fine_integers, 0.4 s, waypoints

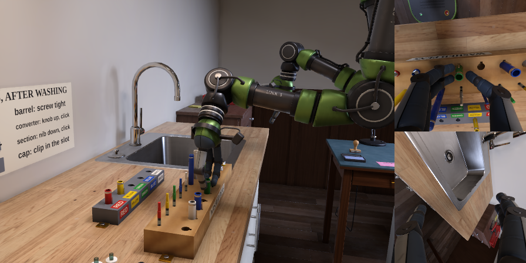R 392 -338 201, 67 -27 -70, 64 -27 72, 126, tips 0 -75 146, 12 74 147, -12 74 147. L 456 261 80, 0 0 -100, 14 99 0, 20, tips 0 19 145, 12 -18 147, -12 -18 147. Base. Camera 260 1032 365, 27 -94 -20, -96 -28 2
39246,-33834,20109,20074,13478,5746,12610,0,-7486,14559,1151,7368,14672,-1152,7368,14672,45611,26050,8048,2133,31320,-31,1985,0,1884,14539,1151,-1840,14712,-1152,-1782,14655,0,0,0

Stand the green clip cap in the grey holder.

39236,-33811,20124,20106,13492,5726,12610,0,-7483,14560,1152,7360,14675,-1152,7360,14675,45558,26142,8162,2069,31284,-31,627,0,1078,14543,1151,-1007,14665,-1152,-1007,14664,-33,55,0
